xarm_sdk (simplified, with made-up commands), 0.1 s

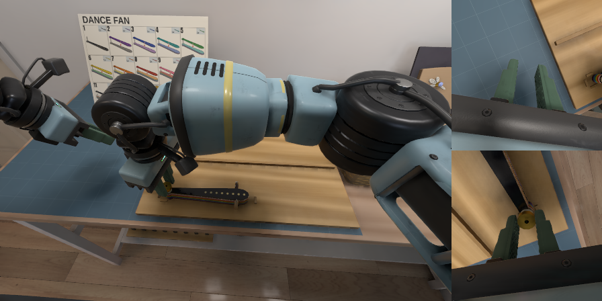R 423 150 63, 0 1 -100, -97 23 0, 22. L 507 301 123, 41 -30 -86, -58 -81 0, 24. Base. Camera 215 4 431, 65 4 -76, 6 -100 0
right.set_servo_cartesian([423.0, 150.0, 62.7, -179.8, 0.4, -103.3])
right.set_gripper_position(171)
left.set_servo_cartesian([507.0, 300.7, 122.6, 179.9, -30.5, -35.5])
left.set_gripper_position(185)
base.move(0.0, 0.0, 0.0)

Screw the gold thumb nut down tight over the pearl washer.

right.set_servo_cartesian([423.2, 149.8, 62.7, -179.8, 0.4, -104.3])
right.set_gripper_position(135)
